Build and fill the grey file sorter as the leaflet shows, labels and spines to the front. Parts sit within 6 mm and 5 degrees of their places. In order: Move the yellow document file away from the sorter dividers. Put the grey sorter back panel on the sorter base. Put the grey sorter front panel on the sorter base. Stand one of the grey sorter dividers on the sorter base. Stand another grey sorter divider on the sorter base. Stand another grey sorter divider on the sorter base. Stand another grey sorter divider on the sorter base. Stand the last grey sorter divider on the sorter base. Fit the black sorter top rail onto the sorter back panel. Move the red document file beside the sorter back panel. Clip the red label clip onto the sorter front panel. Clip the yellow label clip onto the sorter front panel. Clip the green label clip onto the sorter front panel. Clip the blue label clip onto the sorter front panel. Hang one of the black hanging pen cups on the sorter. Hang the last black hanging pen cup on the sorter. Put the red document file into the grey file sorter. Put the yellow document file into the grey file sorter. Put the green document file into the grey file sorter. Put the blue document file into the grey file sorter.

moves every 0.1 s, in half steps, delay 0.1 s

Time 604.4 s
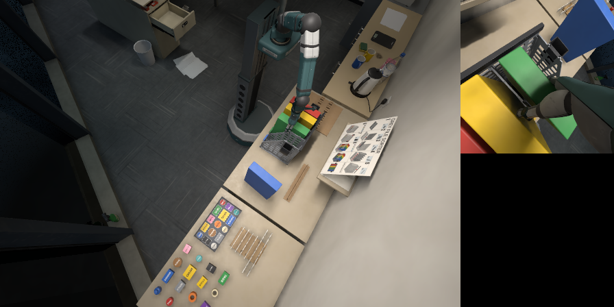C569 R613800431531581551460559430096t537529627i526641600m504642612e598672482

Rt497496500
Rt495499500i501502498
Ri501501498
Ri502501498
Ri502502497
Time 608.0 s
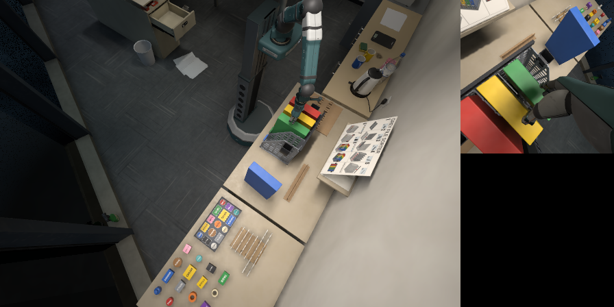C569 R612779432531581550459559430076t521526627i526622616m504613624e596660493

Rt497464483m500521485
Rt498475485m500513489
Ri500506494
Rt501493494i500503496
hold
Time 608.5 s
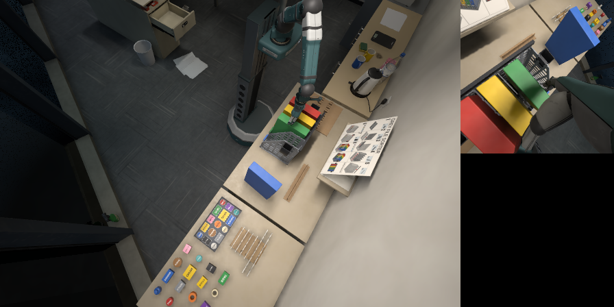C569 R612779432531581550459559430096t516465609i521628609m504631608e596660493

Rt494501501i503495505m500496506
Rt486514508i503495505
Rt493521513i502495505m500496506
Rt494514509i500496504m500495506
Rt499520509i500497503m500495505
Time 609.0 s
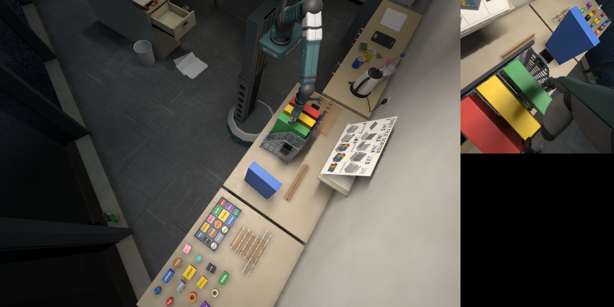C569 R612779432531581550459559430096t507478617i524624612m504627615e596660493

Rt500530508i500499502m500496505
Rt502530506i500502499m500500502
Rt503528504i500504498m500502501
Rt502515501i500504498m500504500
Rt501506500m500504499
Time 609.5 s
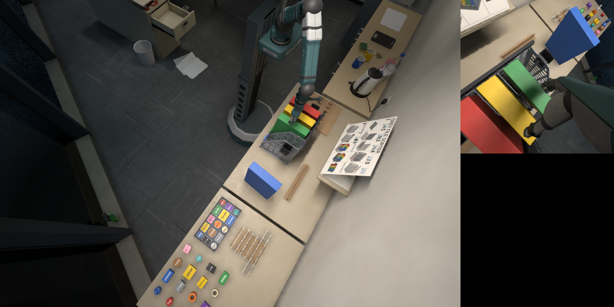C569 R612779432531581550459559430095t508515627i524625613m504625620e596660493

Ri500503498m500505499
Rm500505499
Rt501503500m500504499
R506498503t501505500m500503499
R522492514500496500500
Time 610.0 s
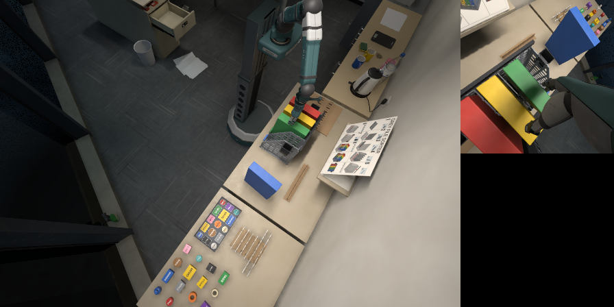C569 R612779432531581550459559430096t509519627i524629611m504632618e596660493

R542488526500490500500
R564486538500486500500t500499500
R579486547500484500500t500498500
R582484550500484500500
R582480550502484500500
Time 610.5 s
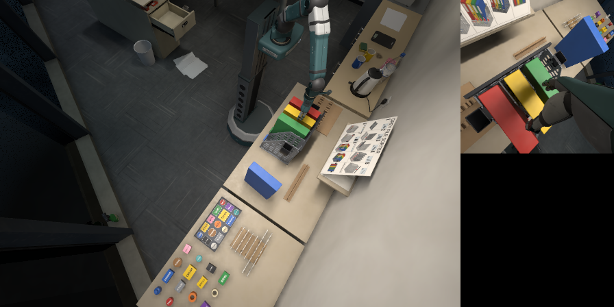C569 R627776441525581553467559426095t509521627i524629611m504633618e601657498

R582478550502482500500
R584476550502480500500
R582476550502480500500
R579478547500480500500
R561488536500484500500
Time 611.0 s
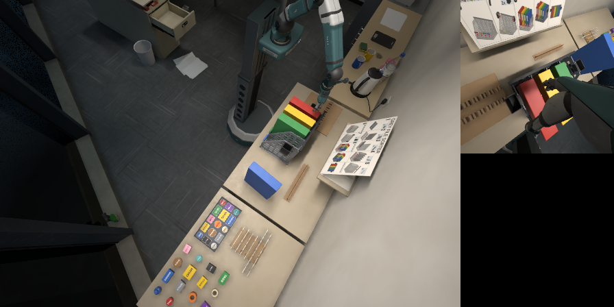C569 R649770455515580558480560422096t509520627i524629611m504633618e610653506

R540498524500488500500t500499500
R519500510
R506500503500498500500
hold
hold
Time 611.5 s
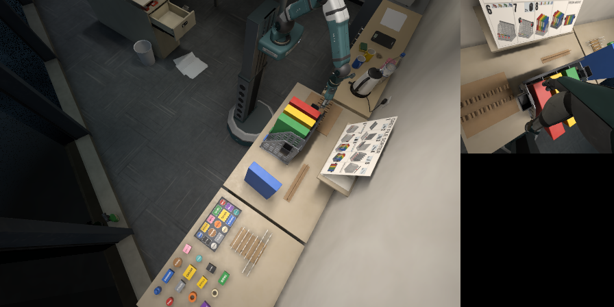C569 R656769459511580559486560421096t509520627i524629611m504633618e614653509

hold
B496500494
B489500483
B481500471
R494498501 B475501461
R494498499 B468501450
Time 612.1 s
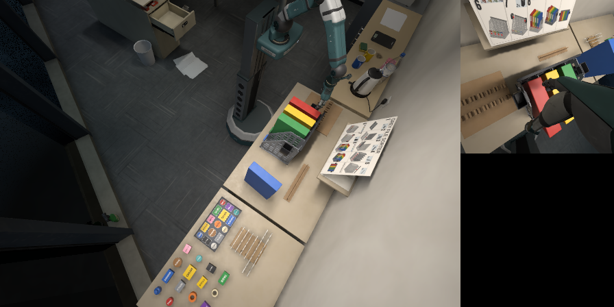C569 R651769458513580558484560422096t509520627i524629611m504633618e609653510

B462502442
B458503435
B454503429
B451503425
R500500502 B448504422
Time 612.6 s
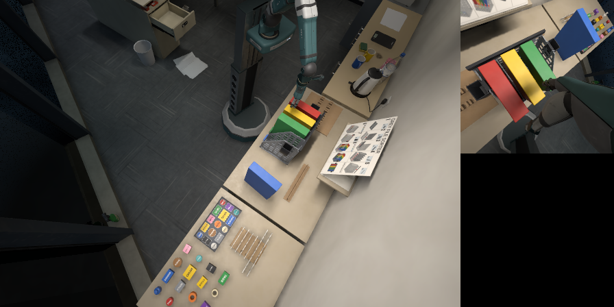C569 R609769458526580554466560427096t509519627i524629611m504633618e582653518

B447504419
B448504421
B449504423
B451504426
B454503432
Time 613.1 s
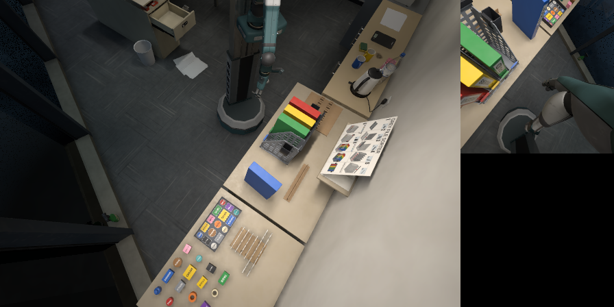C569 R558769473541580544446560441096t509519627i524629611m504633618e550653538

B459503438
B464502445
B470502455
B476501465
R502500498 B483501475
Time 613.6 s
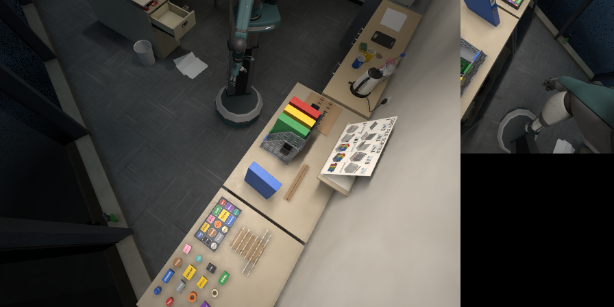C569 R524769494549580534434560454096t509519627i524629611m504633618e530653558

R502500498 B491501486
R505502497 B499501495
B507501497
B516501495
B525500490
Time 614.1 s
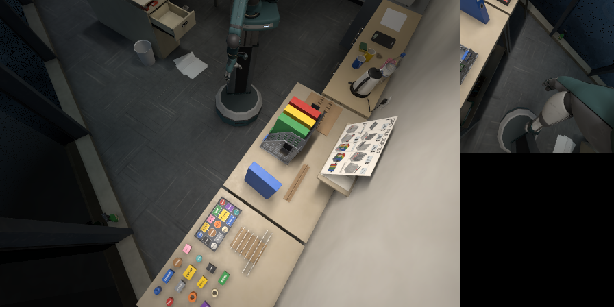C569 R518769498551580531432560457096t509519627i524629611m504633618e527653563

B534500486
B542500484
B549500484
B555499482
B560499480
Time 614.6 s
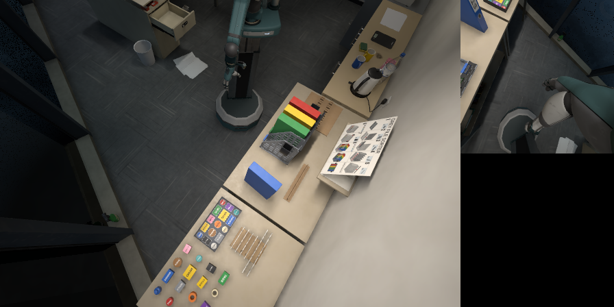C569 R516769480552580530431560459096t509519627i524629611m504633618e527653544

R498500498 B565499480
B569499479
B571498478
B572498478
B571498480
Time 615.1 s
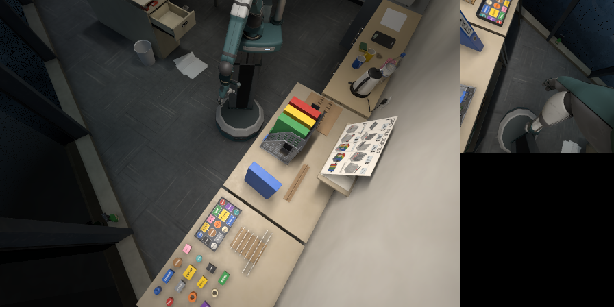C569 R508769447554580526428560464096t509519627i524629611m504633618e523653510

B570498481
B568498481
B564498483
B560499485
B554499487
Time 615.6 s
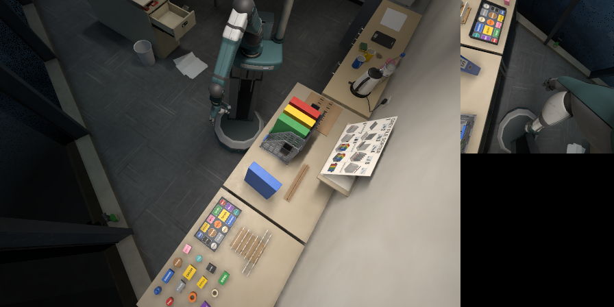C569 R497769413555580522426560470096t509519627i524629611m504633618e517653475

B548499488
B540499489
B532499493
B524499495
B515499498
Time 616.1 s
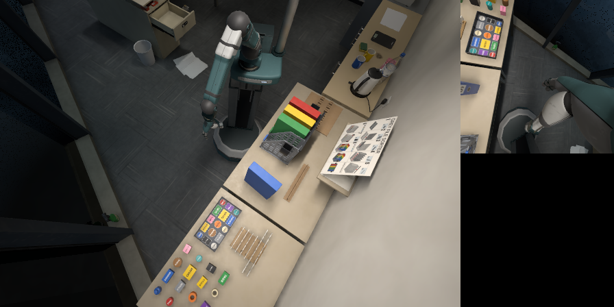C569 R489769392556580520425560473096t509519627i524629611m504633618e512653452

hold
hold
hold
hold
hold
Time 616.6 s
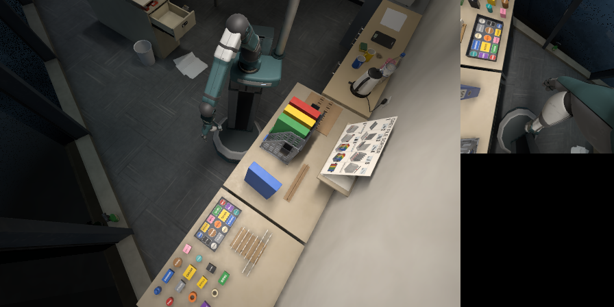C569 R488769388556580519424560473096t509519627i524629611m504633618e511653449

R521500484500494500500 B500500500
R546498472500488500500
R569502458500484500500
R583510446500482500500
R588514443500480500500
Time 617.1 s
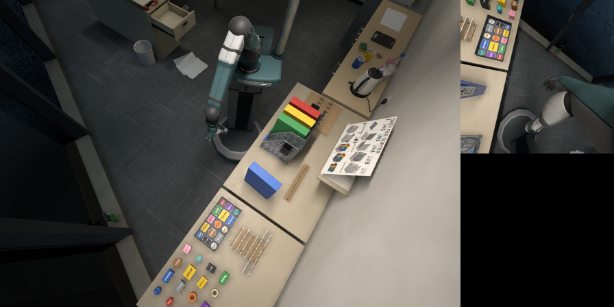C569 R494769384555580523426560469096t509519627i524629611m504633618e514653446

R589514445500480500500
R589514445498482500500
R589514445498482500500
R590514443500482500500
R590512443500484500500
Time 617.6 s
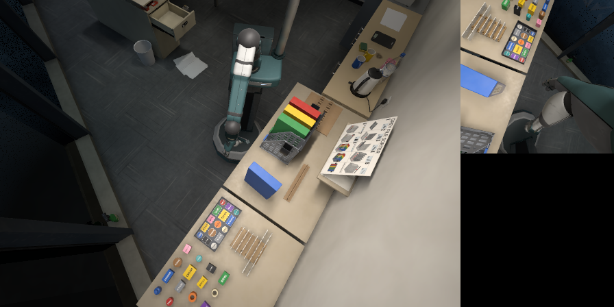C569 R520773368550580533434560455096t509519627i524629611m504633618e524659436

R589512445500484500500
R589510445500484500500
R589510445500486500500
R590512443500486500500
R588512443500486500500
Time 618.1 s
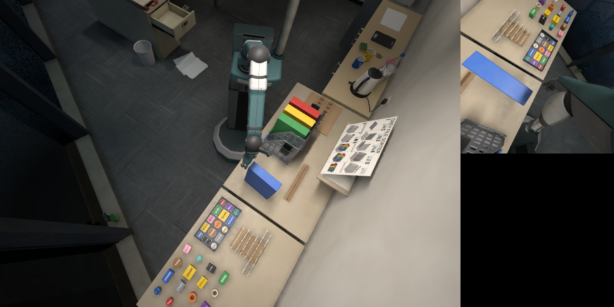C569 R543776353544580541441560446096t509519627i524629611m504633618e535670425

R585512446498488500500
R567512457498490500500
R542512471500494500500
R519506487
R505502497498500500500
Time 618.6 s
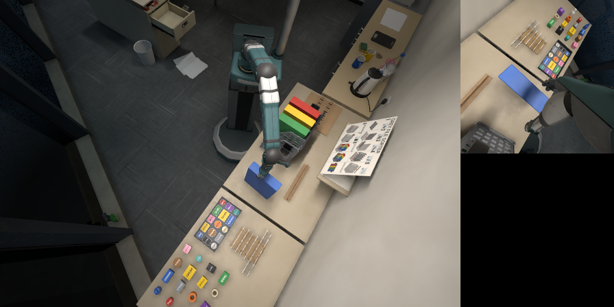C569 R562779341539580546447561440096t509519627i524629611m504633618e544684417

hold
hold
R496514499t499499500
R496528497
R496546499
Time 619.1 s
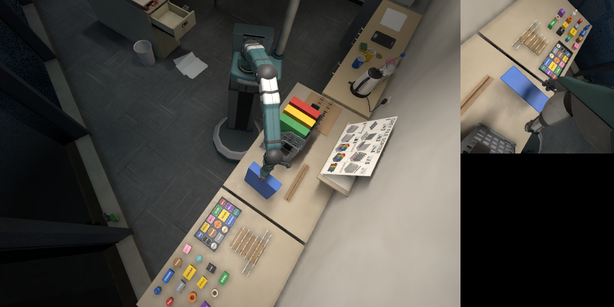C569 R563780340540580545447560440096t509519627i524629611m504633618e544684417

R498558500t500498500
R500560500
R502556502
R502550502
R501544504
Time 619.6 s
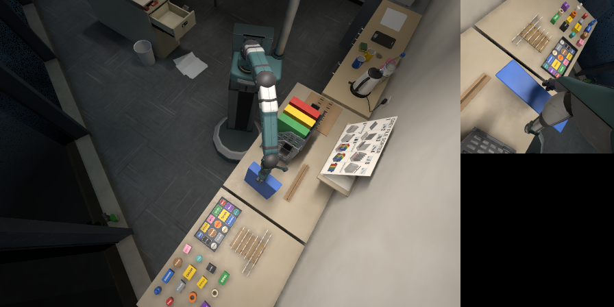C569 R563794340540580546447560440096t509517627i524629611m504633618e545692413

R503530505
R505516505
R503508505
hold
hold
